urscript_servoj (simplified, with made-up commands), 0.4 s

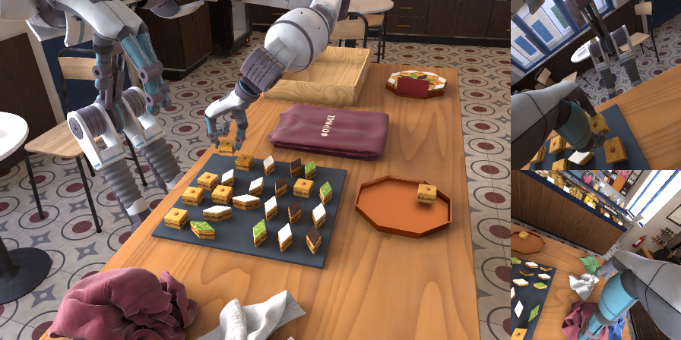R joints 25 109 11 127 -93 60 -134, 573 -391 406, 0 0 -100, 100 0 0, 119, tips 21 -14 152, 30 130 154, 6 130 155. L joints 104 34 -100 119 112 -70 -79, 418 -12 84, 1 0 -100, 92 40 1, 19, tips 21 -31 153, 22 -88 155, 9 -53 84. Torso joints 477. Base. Camera 1122 -764 652, -53 65 -54, 79 61 -5
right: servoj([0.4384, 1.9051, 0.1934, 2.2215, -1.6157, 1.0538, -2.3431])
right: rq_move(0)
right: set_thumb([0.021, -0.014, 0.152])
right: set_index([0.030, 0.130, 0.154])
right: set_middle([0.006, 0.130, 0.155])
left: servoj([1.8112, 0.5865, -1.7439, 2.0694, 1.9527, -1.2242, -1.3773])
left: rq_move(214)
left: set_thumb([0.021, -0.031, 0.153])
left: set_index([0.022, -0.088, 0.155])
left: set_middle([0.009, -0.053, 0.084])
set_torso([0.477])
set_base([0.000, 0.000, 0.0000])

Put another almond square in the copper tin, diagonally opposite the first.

right: servoj([0.4308, 1.9060, 0.1930, 2.2210, -1.6186, 1.0503, -2.3419])
left: servoj([1.8104, 0.6268, -1.7023, 1.9022, 1.9939, -1.1700, -1.3036])
left: rq_move(246)
left: set_thumb([0.022, -0.037, 0.153])
left: set_index([0.023, -0.081, 0.154])
left: set_middle([0.009, -0.054, 0.081])
set_torso([0.479])
set_base([0.000, 0.000, 0.0003])
